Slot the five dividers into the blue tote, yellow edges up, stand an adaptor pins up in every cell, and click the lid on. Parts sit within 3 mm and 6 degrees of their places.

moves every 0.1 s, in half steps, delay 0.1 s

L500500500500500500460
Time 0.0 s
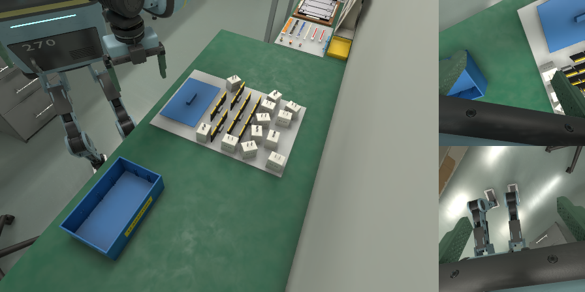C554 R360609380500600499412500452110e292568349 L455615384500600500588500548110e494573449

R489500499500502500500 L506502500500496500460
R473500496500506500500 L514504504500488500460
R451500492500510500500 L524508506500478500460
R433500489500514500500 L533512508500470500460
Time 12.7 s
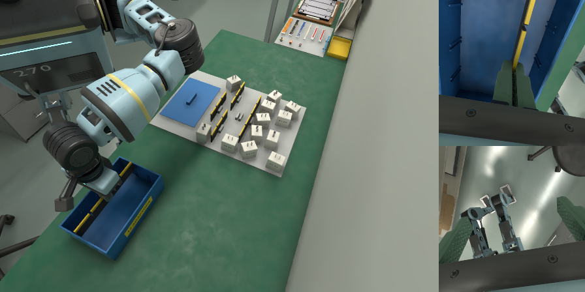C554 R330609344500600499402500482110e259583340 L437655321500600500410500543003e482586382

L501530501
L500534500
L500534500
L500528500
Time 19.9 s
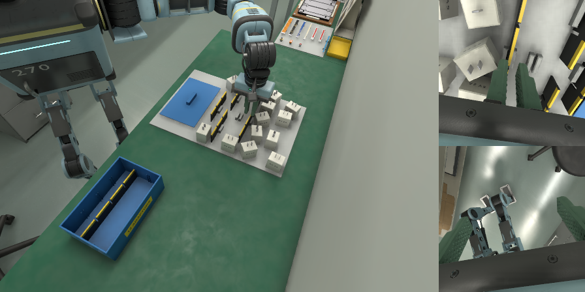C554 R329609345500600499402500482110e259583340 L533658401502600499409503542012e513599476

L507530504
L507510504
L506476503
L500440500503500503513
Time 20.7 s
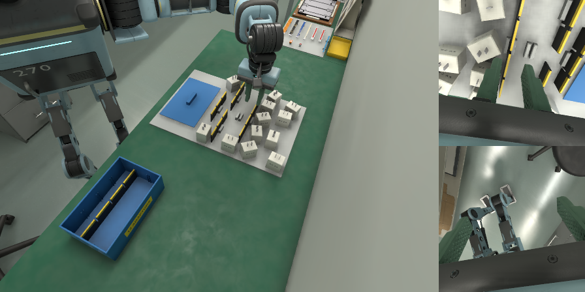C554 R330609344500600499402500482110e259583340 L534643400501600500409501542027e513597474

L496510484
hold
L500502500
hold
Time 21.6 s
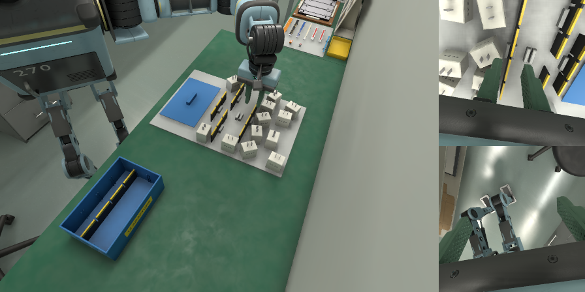C554 R330609344500600499402500482110e259583340 L533645398501600501409500542019e514596472

L505562520
L504564516
L501554507
L500544500
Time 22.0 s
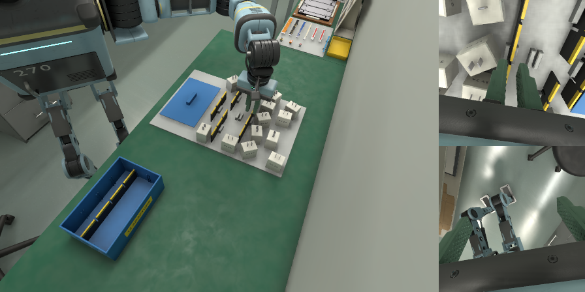C554 R330609344500600499402500482110e259583340 L534657401501600501409500542014e513598475

L500544500
L501550501
L501550501
L501550501504500507487
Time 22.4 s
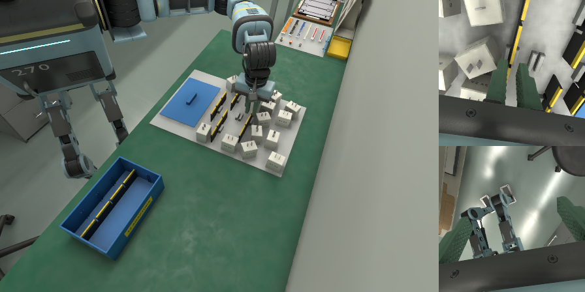C554 R329609345500600499402500482110e259583340 L534658401504600499409504542013e513599475

hold
hold
L505548509504500507500
hold
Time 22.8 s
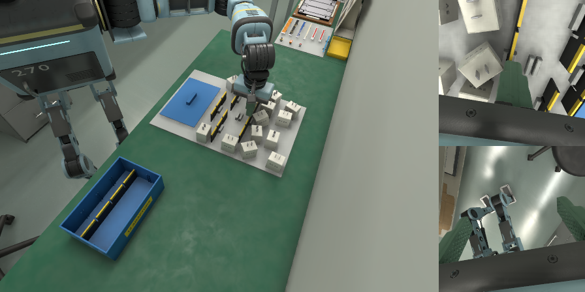C554 R328609344500600499402500482110e259583340 L533658400503600499409503542000e513599475

hold
hold
hold
L514546512506498503514
hold
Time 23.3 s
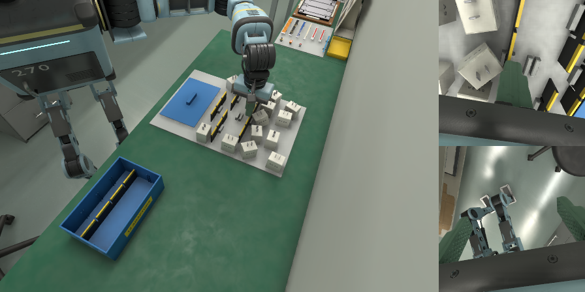C554 R329609344500600499402500482110e259583340 L532658400501600498410502543000e513599475

hold
L517548509
hold
hold
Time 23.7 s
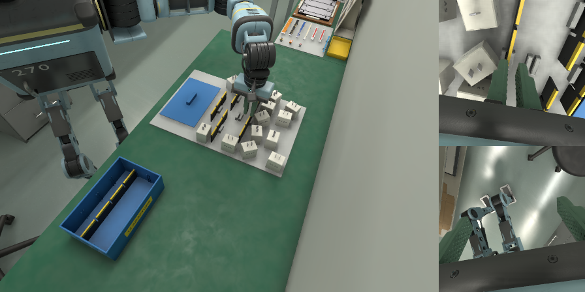C554 R329609345500600499402500482110e259583340 L533658400502600498409502542012e513599476

L511550506506500503500
hold
hold
L508530506
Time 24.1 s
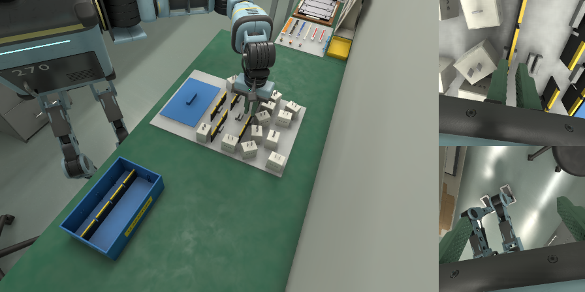C554 R329609345500600499402500482110e259583340 L533658401503600498409503542012e513599476

L508510506
L507476504
L501440501503502503513
L496416496
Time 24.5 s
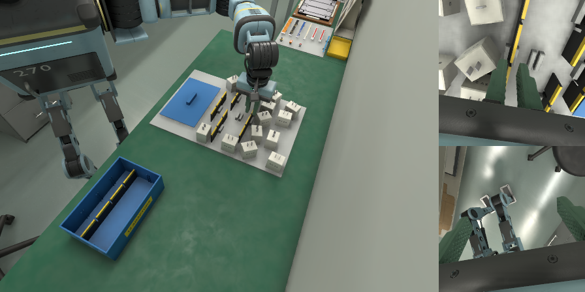C554 R330609344500600499402500482110e259583340 L535656401501600500409501542014e513599476

L496422490
L498460483
L498498477
L496512484
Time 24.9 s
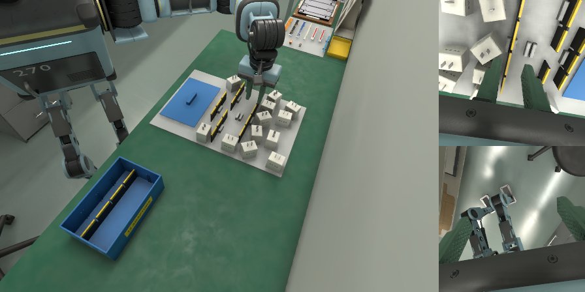C554 R330609344500600499402500482110e259583340 L534642399501600500409501542027e513597473

hold
hold
hold
L501518507500500500487
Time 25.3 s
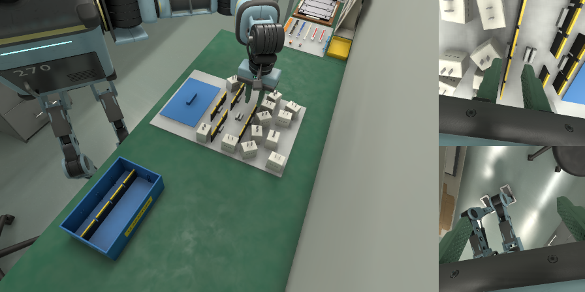C554 R330609344500600499402500482110e259583340 L533643397501600501409500542027e514597471

L504538513
L504558518
L504566518
L503560511
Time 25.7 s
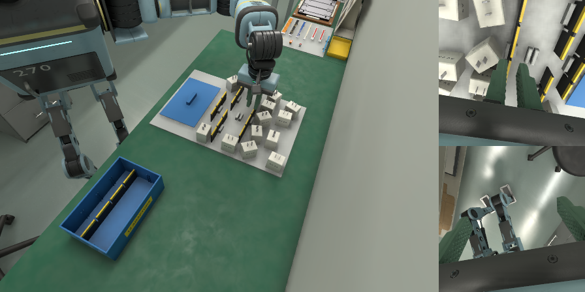C554 R330609344500600499402500482110e259583340 L534650400501600501409500542014e513598474

L501548504
L500540500
L500548500
L501550501
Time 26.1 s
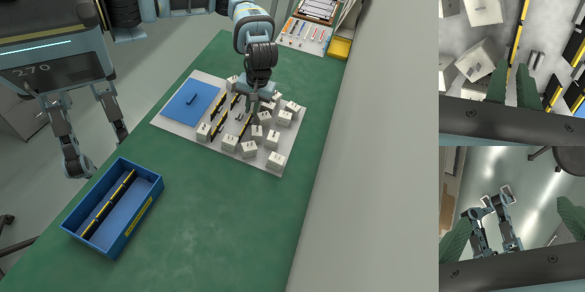C554 R329609344500600499402500482110e259583340 L534658401503600500409502542013e513599475

L503550503503498506487
hold
hold
L507546507504500507500
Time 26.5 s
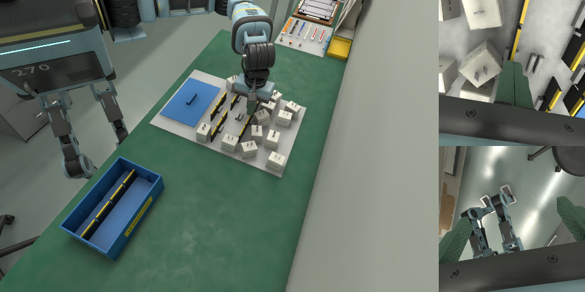C554 R329609344500600499402500482110e259583340 L533658400503600499409504542000e513599475

hold
hold
hold
L514544509504498502514
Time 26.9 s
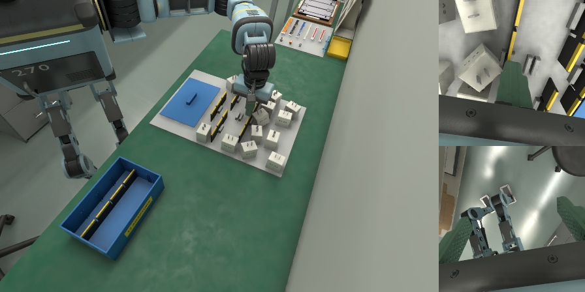C554 R329609344500600499402500482110e259583340 L532659400501600499410502543000e513599475

hold
hold
hold
hold
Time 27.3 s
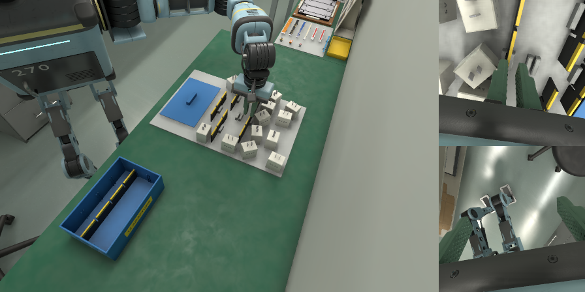C554 R329609344500600499402500482110e259583340 L533658400502600498409503542012e513599475

hold
hold
hold
hold
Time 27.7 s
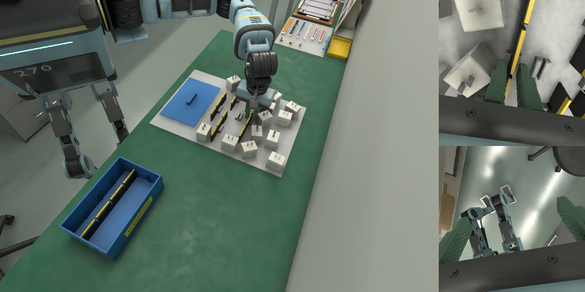C554 R330609344500600499402500482110e259583340 L535664401501600501409500542014e513600475

L503482500
L500460500
L499436501
L500422500500500500513
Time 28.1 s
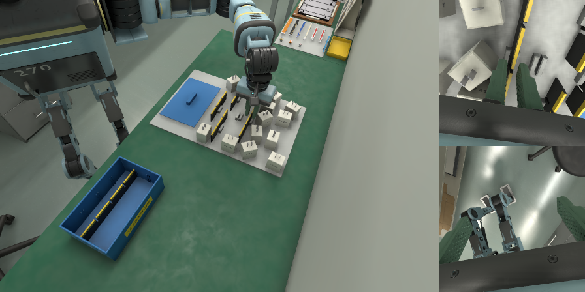C554 R330609344500600499402500482110e259583340 L534660401501600500409500542014e513599475

L499418496
L497426491
L496462484
L496500479
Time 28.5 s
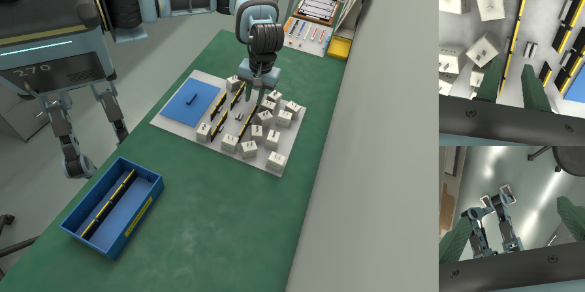C554 R330609344500600499402500482110e259583340 L534643400501600500409501542027e513597474

L498512483
hold
hold
hold
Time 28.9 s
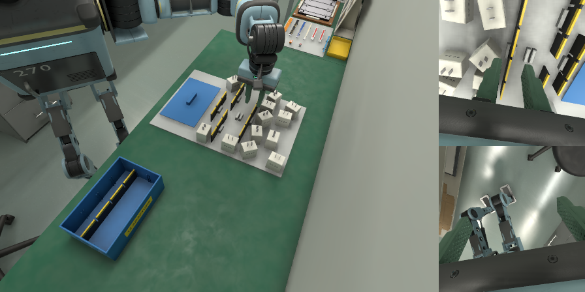C554 R330609344500600499402500482110e259583340 L534643397501600500409500542027e514597471

hold
L501518507500500500487
L503538514
L504556518
L502566517
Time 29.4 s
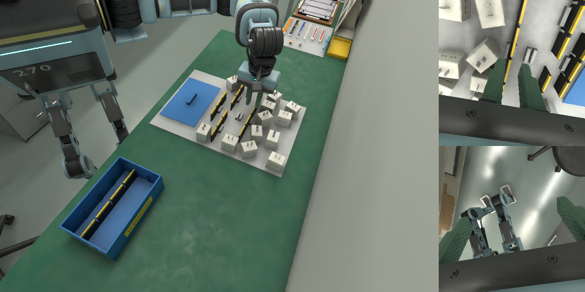C554 R330609344500600499402500482110e259583340 L534647399501600500409500542014e513598473

L501560510
L501550504
L501540501
L500532500
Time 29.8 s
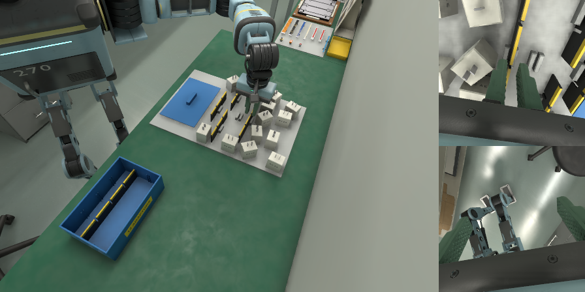C554 R330609344500600499402500482110e259583340 L534660401501600501409500542014e513599475

L499518499
hold
L500500500
L500500500500500500486
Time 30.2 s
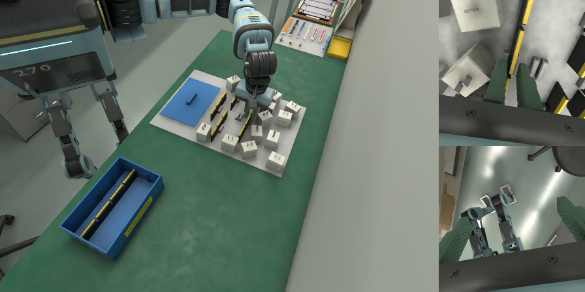C554 R330609344500600499402500482110e259583340 L534664401501600501409500542014e513600475

hold
hold
hold
hold
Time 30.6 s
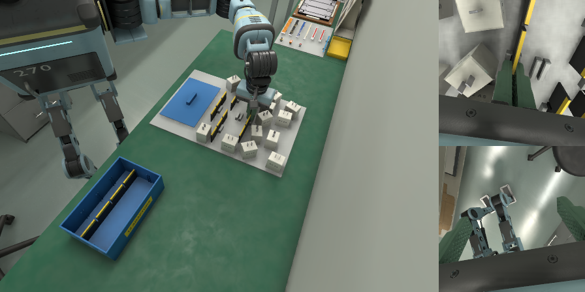C554 R330609344500600499402500482110e259583340 L535664401501600500409501542003e513600475

hold
L494476503
L494450503
L494420503
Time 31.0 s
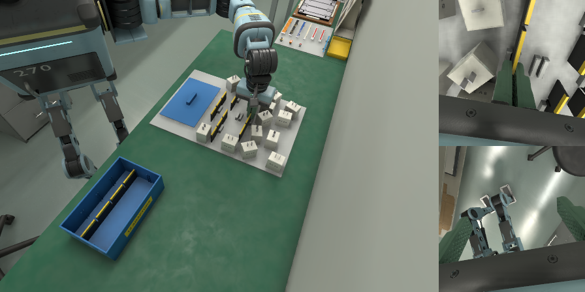C554 R330609344500600499402500482110e259583340 L535661401501600500409501542003e513600475

L494404497
L478410477501502501500
L454428455501504501500
Re499500501 L435454438500506500500e514484448
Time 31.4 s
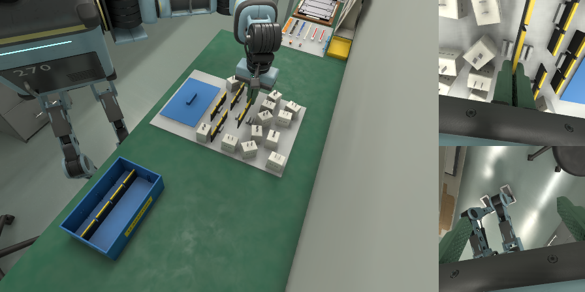C554 R330609344500600499402500482110e259583340 L531642398500600500410500543003e513598474

L425478428500506500500e513482438
L421492423500506500500
L418500420500508500500
L420500422500508500500
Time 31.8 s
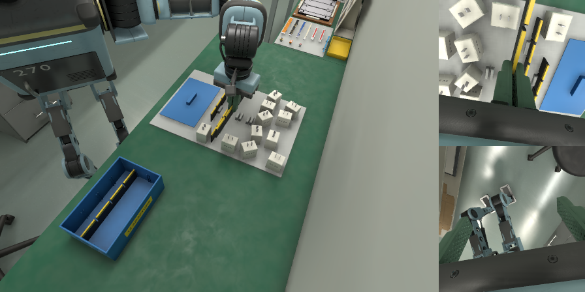C554 R330609344500600499402500482110e259583340 L514638382501600501412500547003e516595460

L420498422499506501500
L420500422499506501500e496488412
L420500422500508500500e491482409
L420500422500508500500
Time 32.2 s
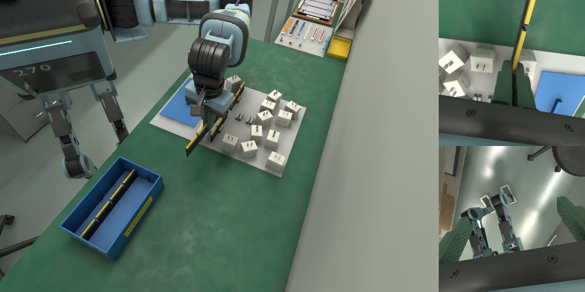C554 R330609344500600499402500482110e259582340 L497637365500600501414500551003e516593441

L420500422499506501500
L420500422499506501500
L420498422500506500500
L420498422499506499500
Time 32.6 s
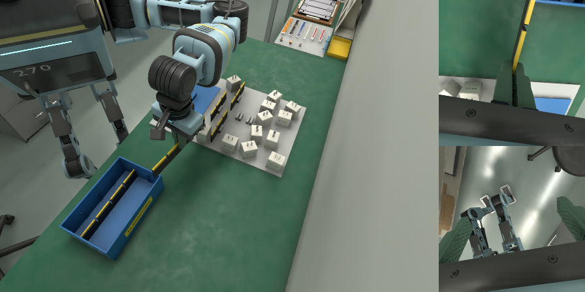C554 R330609344500600499402500482110e259583340 L479637348500600501417500556003e511591421

L420500422497508500500e451492411
L420500422499508501500e443492411
L420500422500506500500e437492417
L422500425500506500500
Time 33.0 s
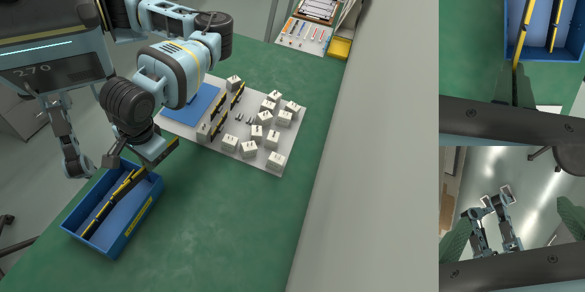C554 R330609344500600499402500482110e259583340 L462637331500600501420500560003e501589400

L428500431497506500500
L443500446497504500500
L463500464500504500500
L482500481
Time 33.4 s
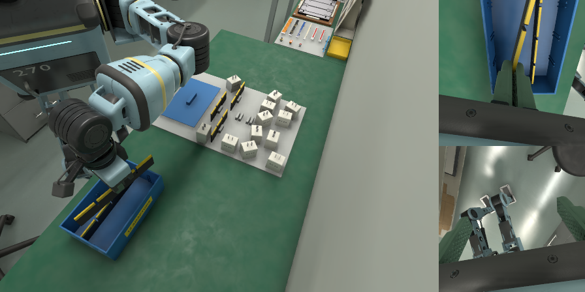C554 R330609344500600499402500482110e259583340 L448637317501600500422500563003e486589385

hold
hold
hold
hold
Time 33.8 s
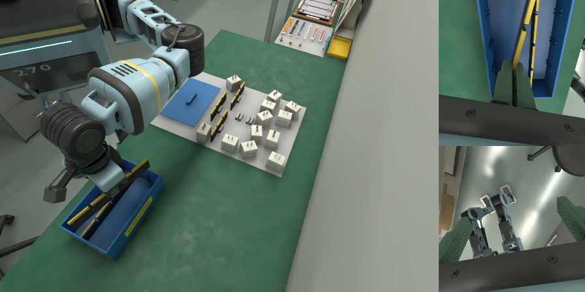C554 R330609344500600499402500482110e259583340 L446637316500600500423500563003e484589383

hold
L501518499
L503538500499500501500
L504550499
L504550499499498499500
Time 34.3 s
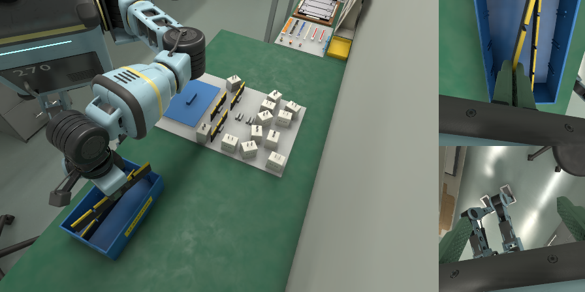C554 R330609344500600499402500482110e259583340 L447643316500600500423500563003e484591383

L500538500500490500500
L499524501500480500500
L500516500500474500500
L499514499500474500500
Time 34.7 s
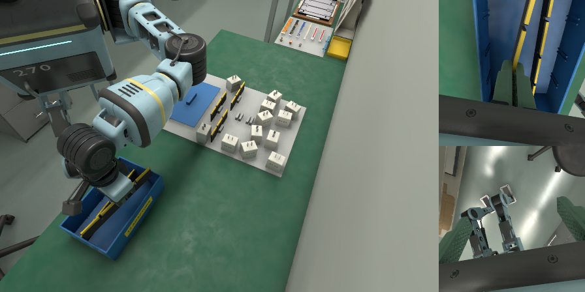C554 R330609344500600499402500482110e259583340 L447650316500600500417500555003e485595383

L499510499500480500500
L500506500500486500500
L500502500500492500500
hold
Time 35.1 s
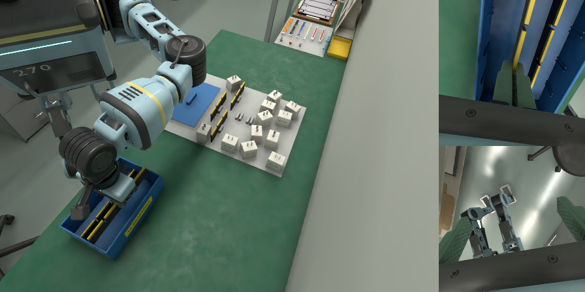C554 R330609344500600499402500482110e259583340 L447652316500600500410500543003e485596383

L500500500
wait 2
L501508501
L501514501
L500518500
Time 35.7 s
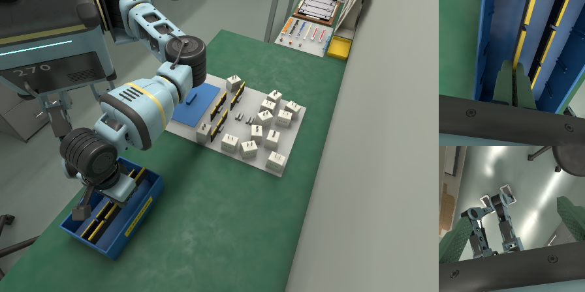C554 R330609344500600499402500482110e259583340 L447653316500600500410500543003e485597383

L500518500
L500522500
L500528500
L500534500
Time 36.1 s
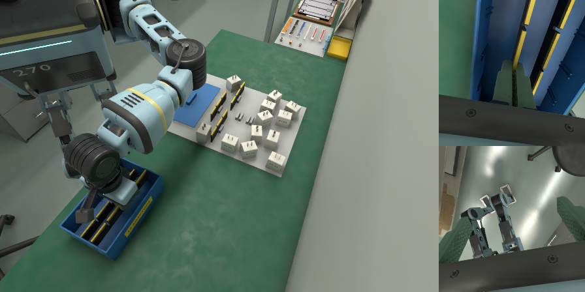C554 R330609344500600499402500482110e259583340 L447658316500600500410500543003e485599383

L500536500
L500528500
L500520500
L500510500
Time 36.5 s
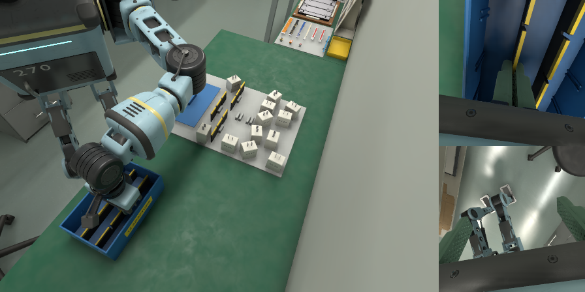C554 R330609344500600499402500482110e259583340 L447664316500600500410500543003e485603383

hold
hold
L500504500500500500511
hold
hold
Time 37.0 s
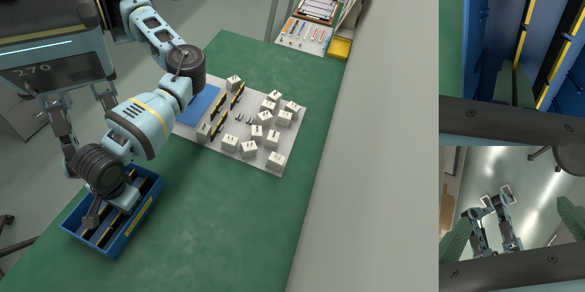C554 R330609344500600499402500482110e259583340 L447665316501600500410500543009e484603383

hold
hold
hold
L500476500
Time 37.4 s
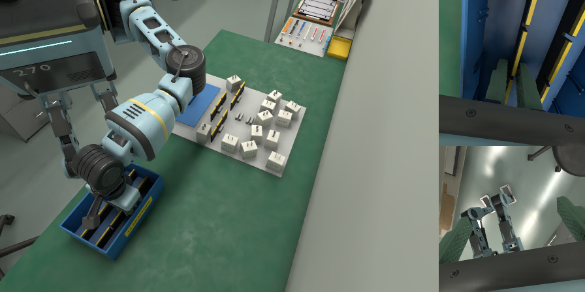C554 R330609344500600499402500482110e259583340 L447665316500600500410500543014e484603383

L500450500
L500422500e503454503
L501406504500500500513
L515408524
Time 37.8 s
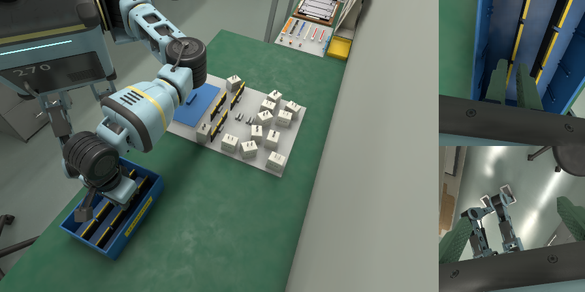C554 R330609344500600499402500482110e259582340 L447653316500600500410501543014e485598383

L531426550
L549454575
L557480589
L560498595
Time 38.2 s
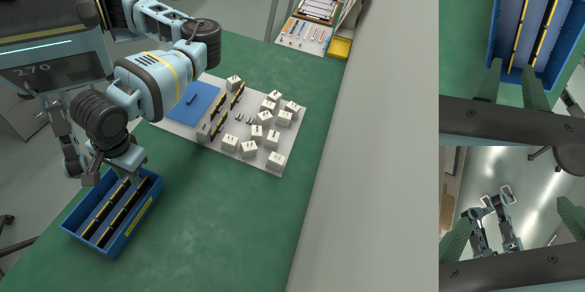C554 R330609344500600499402500482110e259582340 L455639328500600499410501543027e493590392

L560504595
L560506595
L562508596e552500603
L562508596e543502606
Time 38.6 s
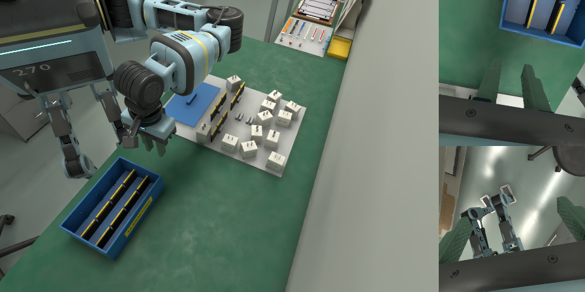C554 R330609344500600499402500482110e259582340 L468639349500600499410501543027e507591411

L559506596
L560506595
L560508595
L560508595503498500500
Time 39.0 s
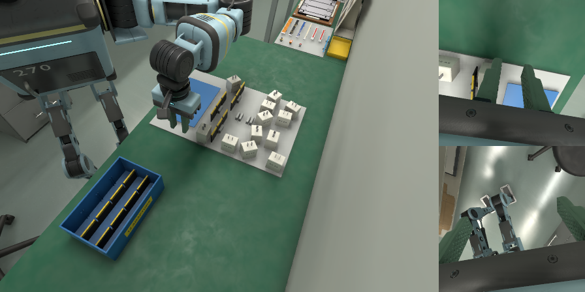C554 R330609344500600499402500482110e259583340 L481641370500600499410500543027e515593435

L560506595
L560506595
L559506593
L557506592501500499500
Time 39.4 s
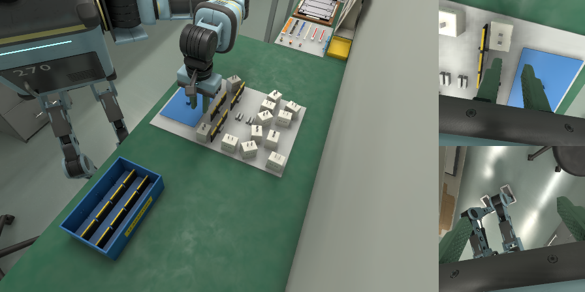C554 R330609344500600499402500482110e259583340 L494642390500600500409500542027e516596461

L553504585
L541504566
L530502546
L515502522
